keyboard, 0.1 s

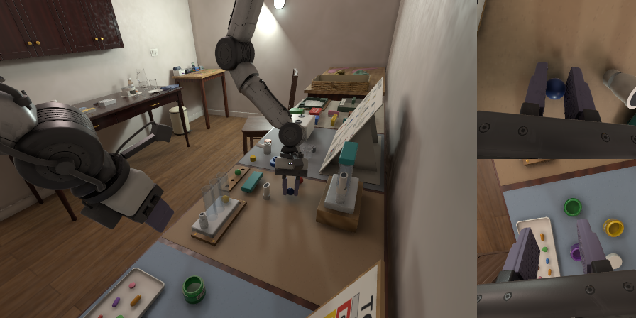R -165 246 291, 20 91 37, 88 0 -47, 46. L 126 442 588, -10 91 -40, -97 0 23, 23. Base. Camera 470, -4 47 88, 100 8 0

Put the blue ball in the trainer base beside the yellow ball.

L> a12 r16 s4 e2 x4
